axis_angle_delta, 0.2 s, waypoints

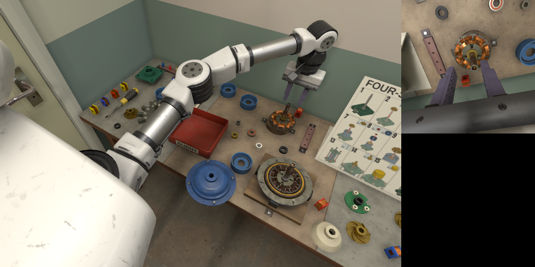R 867 -227 968, -1 1 -100, 2 100 1, 38. Base. Camera 199 -266 1499, 54 34 -77, 53 -85 -1

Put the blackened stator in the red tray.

position: -4.5 -1.5 1.4; rotation: -0.76 -0.58 0.27 0.6; gripper: 3.0
base: 0.0 0.0 0.0
